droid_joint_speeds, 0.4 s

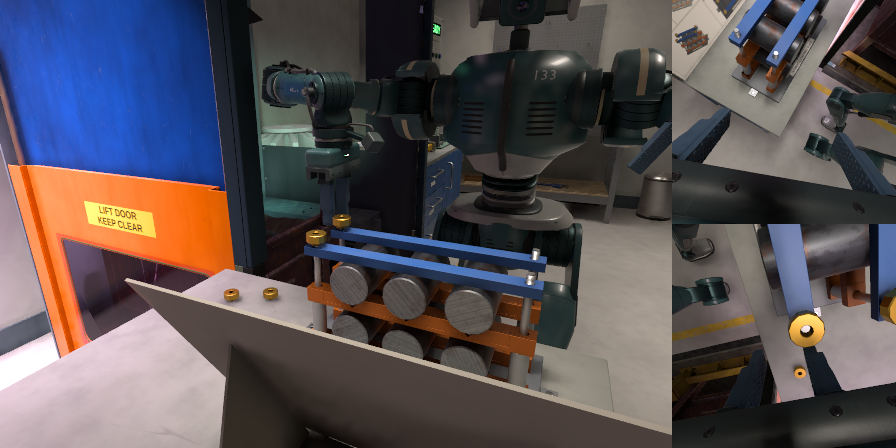R joints 103 53 -101 109 97 -87 -35, 434 -231 204, 0 1 -100, 100 -1 0, 40. L joints 59 72 -35 122 109 -85 -22, 384 227 305, 17 -53 -83, -95 -31 0, 110. Torso joints 329. Base. Camera 1044 107 417, -83 -46 -31, -48 88 -2

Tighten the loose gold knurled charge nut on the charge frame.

[-0.01, -0.09, 0.04, 0.16, 0.00, 0.01, 0.25, 0.64, 0.00, -0.01, 0.00, 0.00, 0.00, 0.00, 0.01, 0.00, 0.000, 0.000, 0.000, 0.000]
